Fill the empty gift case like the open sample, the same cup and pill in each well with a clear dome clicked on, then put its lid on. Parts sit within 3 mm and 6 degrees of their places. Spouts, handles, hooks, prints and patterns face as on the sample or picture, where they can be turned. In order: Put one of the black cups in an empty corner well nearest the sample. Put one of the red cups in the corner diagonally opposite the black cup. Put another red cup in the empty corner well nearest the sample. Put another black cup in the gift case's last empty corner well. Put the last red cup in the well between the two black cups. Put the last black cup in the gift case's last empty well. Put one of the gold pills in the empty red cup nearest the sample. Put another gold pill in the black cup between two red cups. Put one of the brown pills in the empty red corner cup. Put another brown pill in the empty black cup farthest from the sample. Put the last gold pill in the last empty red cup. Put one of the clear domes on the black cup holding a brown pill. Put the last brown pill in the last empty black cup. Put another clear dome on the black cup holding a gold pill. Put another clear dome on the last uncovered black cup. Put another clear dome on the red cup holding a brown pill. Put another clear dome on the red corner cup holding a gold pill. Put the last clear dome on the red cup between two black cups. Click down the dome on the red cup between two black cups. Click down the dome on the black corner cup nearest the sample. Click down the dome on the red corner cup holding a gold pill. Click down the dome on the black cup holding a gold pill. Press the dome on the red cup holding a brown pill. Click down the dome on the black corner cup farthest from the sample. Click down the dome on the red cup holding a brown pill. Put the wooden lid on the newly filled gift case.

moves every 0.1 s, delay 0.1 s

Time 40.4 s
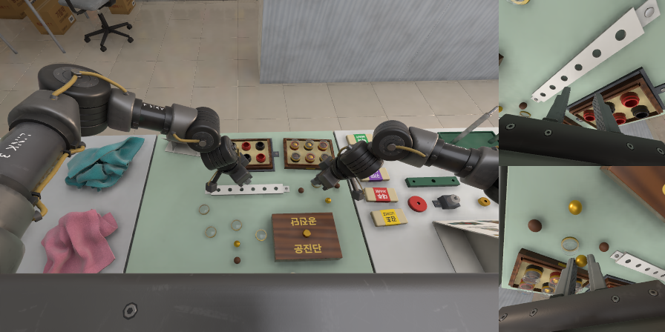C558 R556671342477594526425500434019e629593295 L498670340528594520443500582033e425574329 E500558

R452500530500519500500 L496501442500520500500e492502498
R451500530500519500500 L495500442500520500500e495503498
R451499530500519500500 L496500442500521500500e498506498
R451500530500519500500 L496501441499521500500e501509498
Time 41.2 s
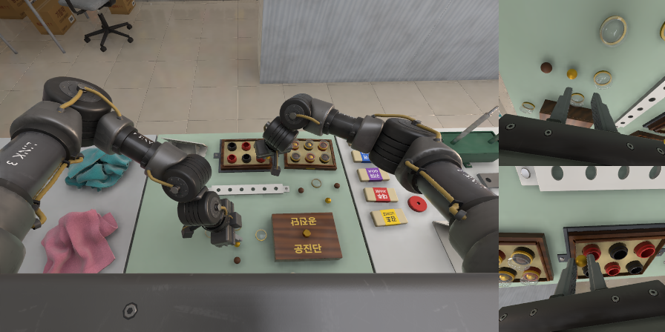C558 R517670366493594533402500479019e582596319 L495671294535594502496499600033e423579327 E500558

L500506489499504500500
R499500501
R501500500500500500500
hold
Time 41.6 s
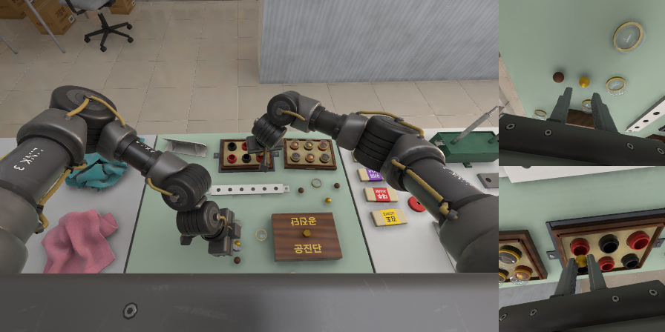C558 R513670368495594534401500485019e573596320 L494673290535594499501500600033e423583326 E500558

hold
R500500500 L499508501
L499516502
R500505500 L499518501
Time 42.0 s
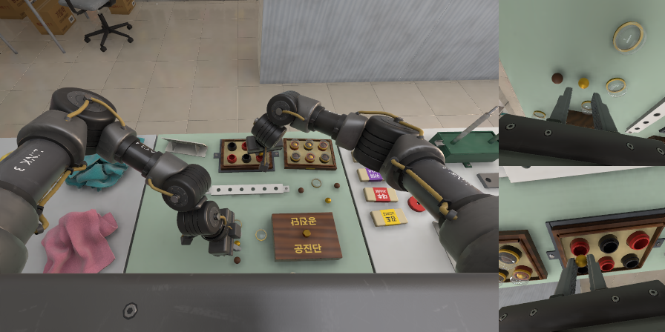C558 R513670368495594534401500485019e573596320 L494675290535594499501500600033e423584325 E500558

R500510500 L499514501
R499510499 L499509500
R500506500 L500505500
R500503500
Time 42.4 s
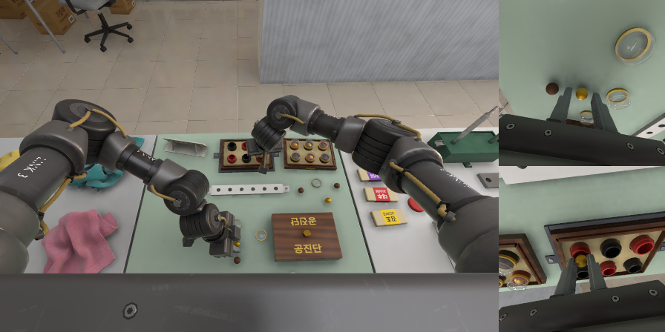C558 R513674368495594534401500485019e573597320 L494681291535594499501500600033e421589323 E500558

hold
hold
R500500500500500500507 L500500500500500500485
hold
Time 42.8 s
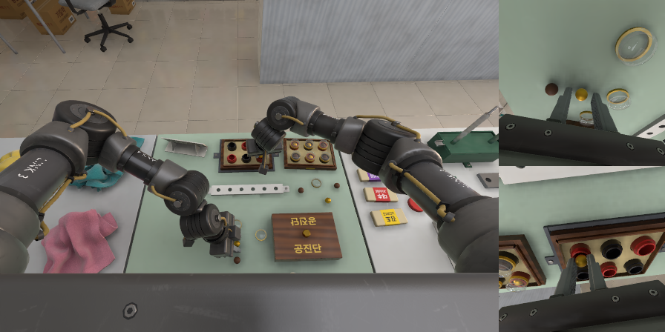C558 R513674368495594534401500485019e572598319 L494681291535594499501500600033e421589323 E500558

hold
hold
R501499498 L500498500
R508495491500499500500 L500487503
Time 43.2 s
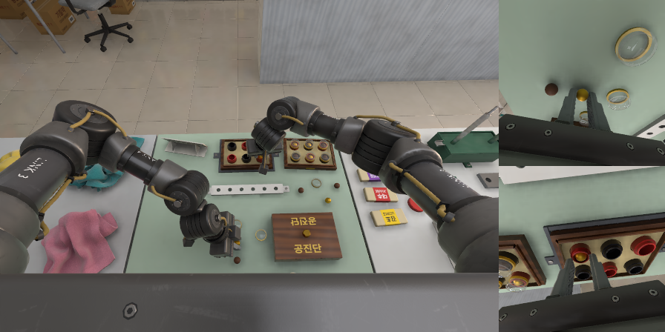C558 R513674368495594534401500485026e572598319 L494681291535594499501500600019e421589323 E500558

R518491483500498500500 L501475509501499500500e505475511
R530493473500497500500 L503473526501498500500
R537498465500497500507 L505480543500497501500
R541502462500497500500e549504485 L505489553499497501500
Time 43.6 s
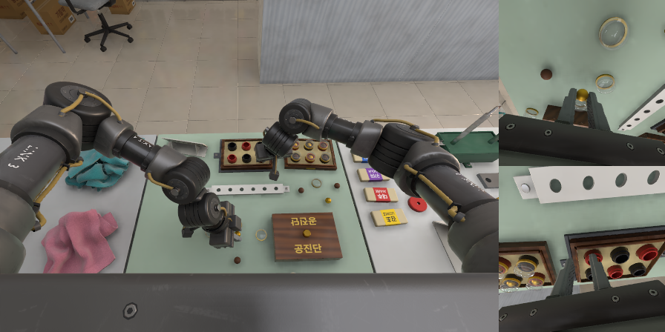C558 R522672360494594534402500482026e582599318 L495672298535594501499499600019e422581326 E500558

R541502462499496500500e550495487 L505495557500497500500
R540503461499496500500e549493485 L505499558500496499500
R538503462499497500500e545497482 L504500557500496500500
R533503468499497500500 L505499557500496500500
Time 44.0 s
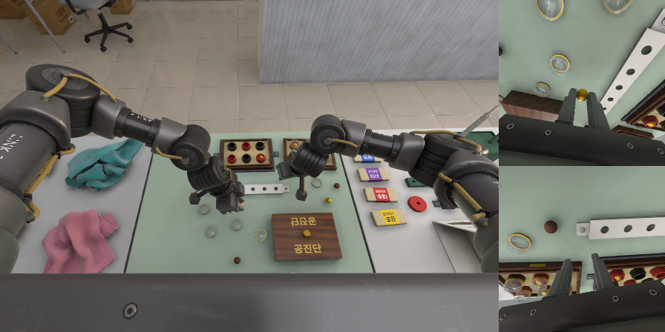C558 R538673344492594534403500477033e602599311 L497671321534594502494501600019e420574328 E500558

R525502477 L506499556501497500500e512492504
R513501487500499500500 L505500557501497500500e516493504
L504500558501496500500
R500500500 L504500557500496500500
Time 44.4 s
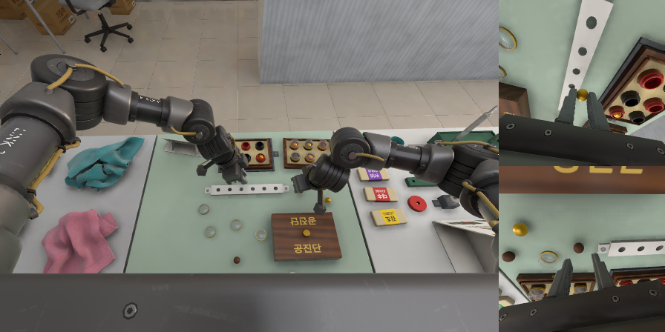C558 R546673336491594534403500475033e613599305 L499670345534594504490500599019e424570330 E500558

L504500553500496500500
L504500545
L503499534501498500500
L501499518
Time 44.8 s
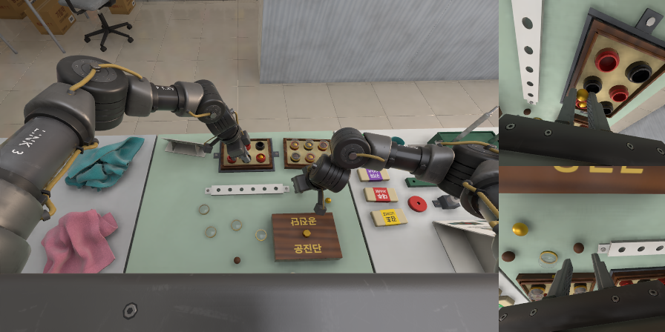C558 R547673336491594533403500475033e613599305 L501670364534594505486500599019e434571330 E500558

L500500506
hold
hold
hold
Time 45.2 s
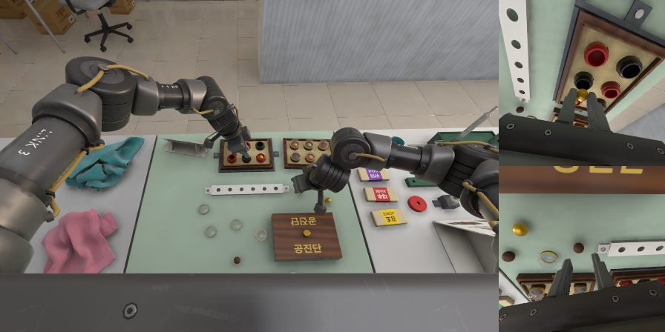C558 R547673336492594533403500475033e613599305 L501670368534594505485500599019e437572330 E500558

R502509500 L500500500500499500500
R503517500 L500501500
R502518499 L499505500
R500514499 L500510500
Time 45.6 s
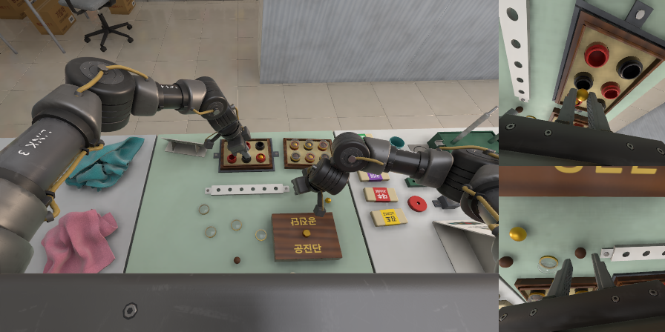C558 R547678336492594533403500475033e614600303 L501671368534594506484500599019e437572330 E500558

R500509500 L500510500
R500505500 L500507500
hold
hold
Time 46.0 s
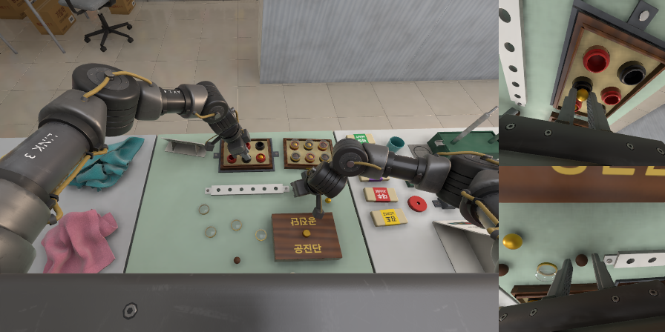C558 R547681336491594533403500475033e614603301 L501674368534594506484500599019e438574329 E500558

hold
R500500500500500500484 L500500500500500500507
L500500500
hold
hold
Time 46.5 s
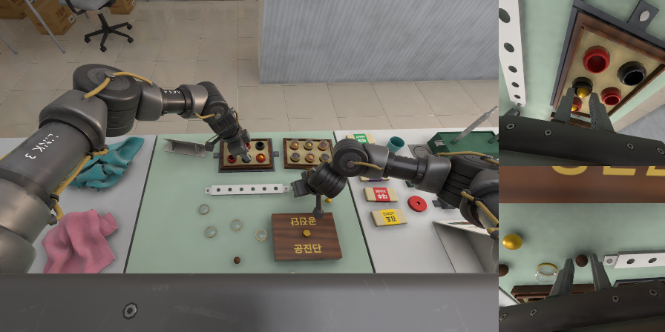C558 R547681336491594533403500475020e614603301 L501674368534594506484500599026e438575329 E500558

hold
hold
R498494500 L500497494
R497482501500499500500 L499492483e487490502
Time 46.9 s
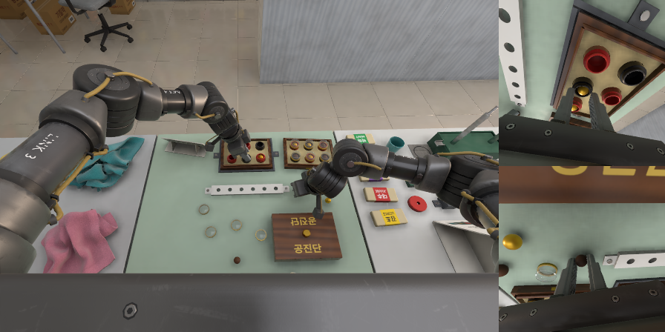C558 R547681336492594533403500475019e614603301 L501674368534594506484500599026e438575329 E500558

R490475505501496500500 L497490469500499500500e478489502
R480477510501493500500 L496494456e474493500
R470484513501491500500 L496499448500498500507e475500498
R466490517501490500500 L496500446e478503497
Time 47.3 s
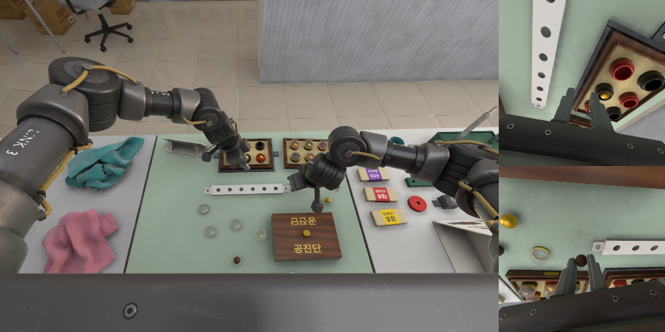C558 R542672339489594534405500469019e611599306 L500672354534594506483500599026e430571330 E500558

R465495518502489501500 L496501445500498500500e482507496
R466498517502489501500 L497502445e487508496
R466499517502489501500 L497502445499499500500e491509496
R466500517502489501500 L497501445499499500500e495509497
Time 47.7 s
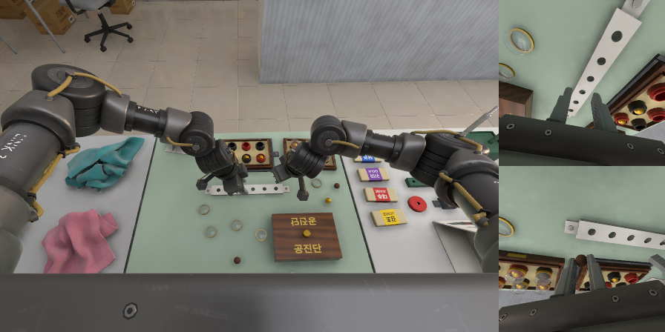C558 R528671346483593533411500454019e602598312 L499672331534594508480499598033e423574328 E500558

R466500517502489501500 L496502446499498500500e499511497
R466499517502489501500 L497502446
R465499518502489502500 L497501445500498500500
R465499517502489502500 L497501445
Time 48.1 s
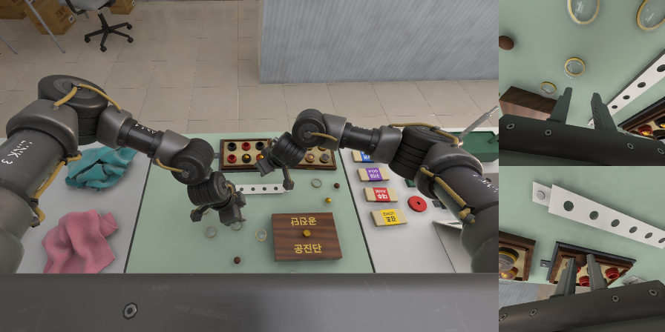C558 R514670353477592533419500441019e592598316 L497673309534594508478500598033e422578327 E500558

R465499517502489502500e473494509 L497501446500499500500e516518496
R465499517502489501500 L497502445500499500500e523519496
R467500517502490501500 L497502453500498500500e526517497
R466500517501490502500 L498501463
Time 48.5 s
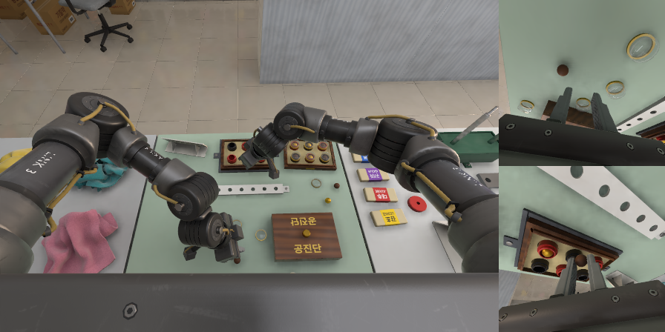C558 R499671361470590530429500429019e580596320 L496673287534594509476499597033e428586325 E500558

R468499516501490502500 L499500476
R472499514501491501500 L500500488
R481500510501493501500
R490500505
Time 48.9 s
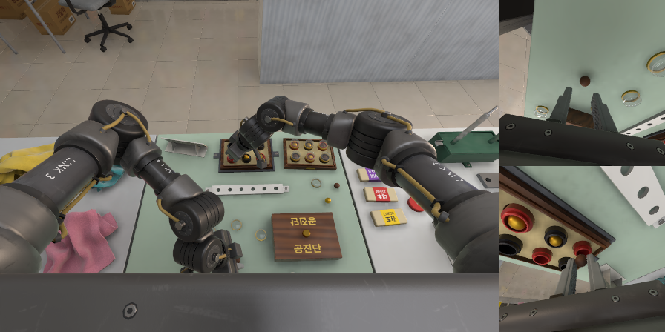C558 R487670367464589527439500420019e568594322 L495673279533594509475499597033e436590324 E500558

hold
hold
hold
L499509501
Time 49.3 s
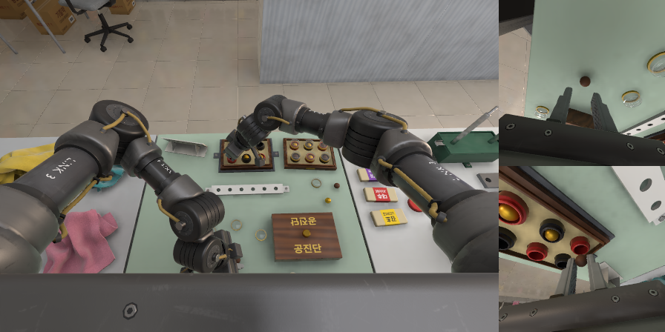C558 R486670368463589527441500419019e565593322 L495673279533594509475500597033e436590324 E500558

R499501500 L497517502
R499505500 L497519502
R499509499 L499514501
R501509499 L500509500
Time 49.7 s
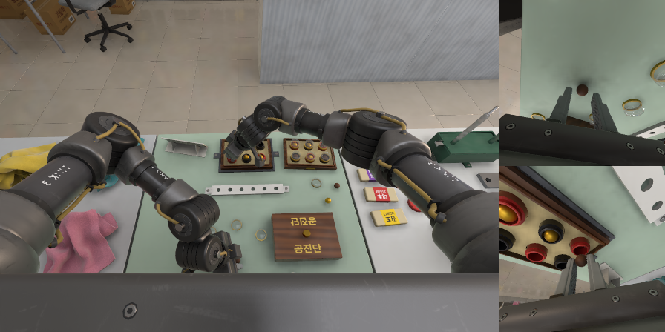C558 R486672368463589527441500419019e565594322 L495679279533594509475500597033e430595321 E500558

R501507500 L501504500
hold
L500501499
hold
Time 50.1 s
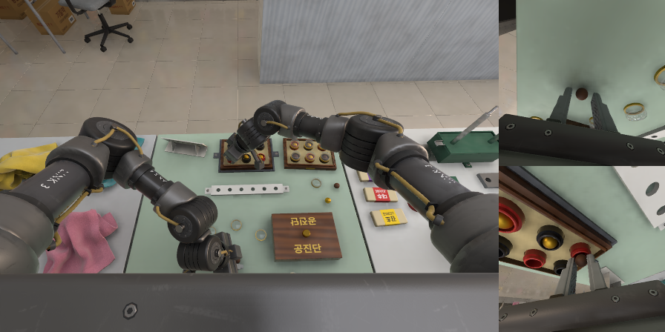C558 R485674367463589527441500419019e564595321 L495681279533594509475500597033e428597320 E500558

R500499500500501500507 L500500500500500500484
hold
R501500499500500500500
hold
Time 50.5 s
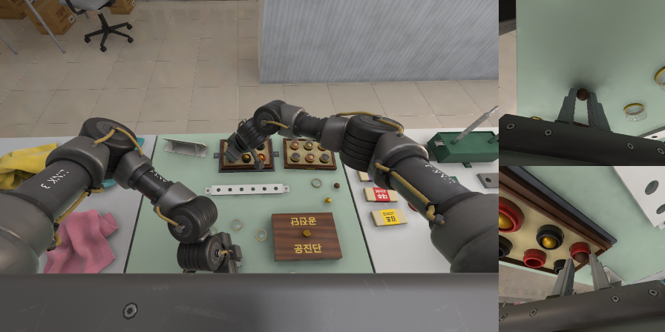C558 R486674368463589527440500420026e564595321 L495681279533594509475500597019e428598320 E500558

R505497497 L499493502
R514491493500499499500 L499479505
R528489487 L499473518
R542492480499499499500e546496499 L499476536500501500500e488462515
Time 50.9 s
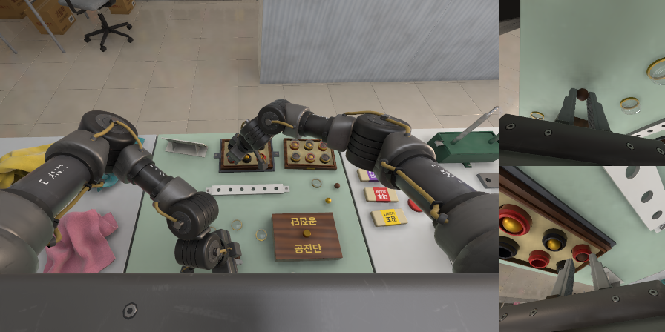C558 R490672366464589527441500419026e568595321 L495676281534594509475500597019e430594321 E500558

R550497475498498498507 L497485551
R551499475498498498500 L496492557499502500500
R550501474498498498500 L495498559
R550501475498498498500 L495499558500502500500e481482501
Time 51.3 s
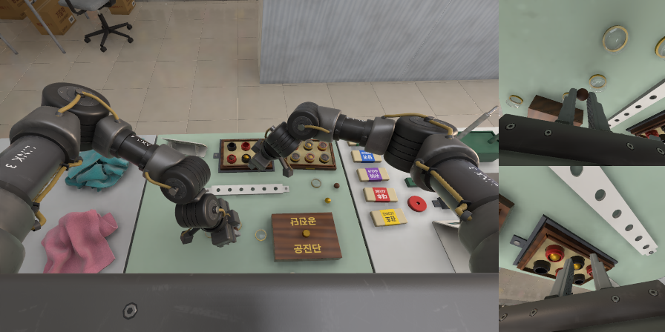C558 R509671356465591525443500418033e588594319 L493671301533594508477500597019e421581326 E500558

R551500475499498498500 L495500557e487483502
R551500474499498498500 L496499557501501500500e492485502
R552501474498498498500 L495500559500501500500e495488502
R550500475498498498500 L496500557500502500500e501489503
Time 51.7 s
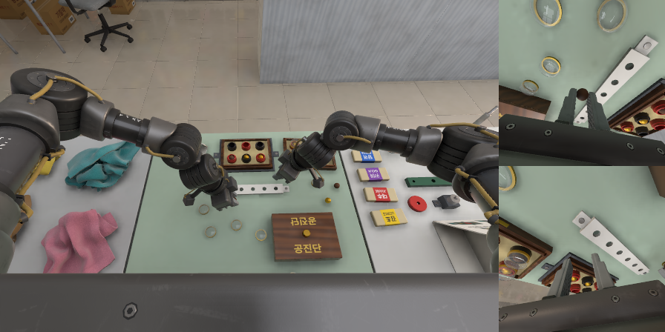C558 R530670345467592523445501417033e608593312 L491670325533594507479500598019e414574327 E500558

R550501475498498498500 L495500558e504491503
R551500475499498498500 L496499558501502500500e511494504
R551501475499498499500 L496500558e514495504
R550502475498498499500 L496500558500501500500e521497505
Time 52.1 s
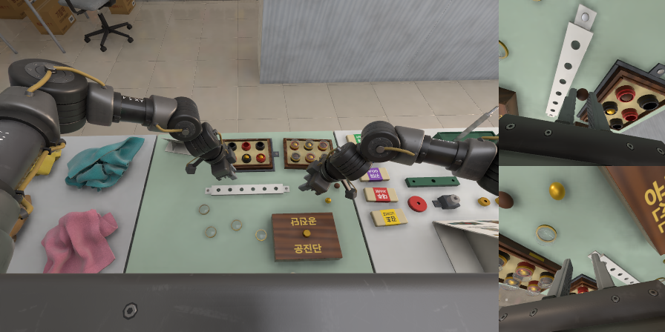C558 R551670335469593520447501415033e626590301 L490671349534594506482500598019e417571328 E500558

R543504478498498498500 L496499557500501500500e526499505
R533508483 L495499557501501500500e531501505
R520508489 L495500552501501500500
R509504496 L496501542501501500500
